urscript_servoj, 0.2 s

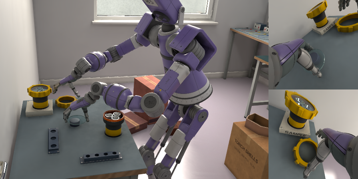R joints 55 47 -45 100 19 -83 76, 533 -307 56, 0 0 -100, 79 -62 0, 96, tips 15 -30 112, 21 123 112, 4 124 114, -13 124 110. L joints 64 14 -63 86 20 -61 42, 537 -58 31, 4 -7 -100, -92 38 -6, 94, tips 15 7 125, 21 -102 126, 4 -102 125, -12 -98 121. Torso joints 465. Base. Camera 880 1245 794, -42 -82 -40, -90 43 6
servoj([0.9597, 0.8195, -0.7826, 1.7367, 0.3352, -1.4541, 1.3273]) # right
rq_move(0) # right
set_thumb([0.015, -0.030, 0.112]) # right
set_index([0.021, 0.123, 0.112]) # right
set_middle([0.004, 0.124, 0.114]) # right
set_ring([-0.013, 0.124, 0.110]) # right
servoj([1.1141, 0.2501, -1.1002, 1.5091, 0.3429, -1.0714, 0.7289]) # left
rq_move(6) # left
set_thumb([0.015, 0.007, 0.125]) # left
set_index([0.021, -0.102, 0.126]) # left
set_middle([0.004, -0.102, 0.125]) # left
set_ring([-0.012, -0.098, 0.121]) # left
set_torso([0.465])
set_base([0.000, 0.000, 0.0000])

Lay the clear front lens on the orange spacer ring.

set_thumb([0.015, -0.030, 0.113]) # right
set_middle([0.004, 0.123, 0.114]) # right
set_ring([-0.013, 0.124, 0.111]) # right
servoj([1.1206, 0.2613, -1.0953, 1.5375, 0.3579, -1.0903, 0.7207]) # left
rq_move(49) # left
set_thumb([0.015, -0.007, 0.127]) # left
set_index([0.021, -0.094, 0.127]) # left
set_middle([0.004, -0.095, 0.125]) # left
set_ring([-0.012, -0.095, 0.121]) # left
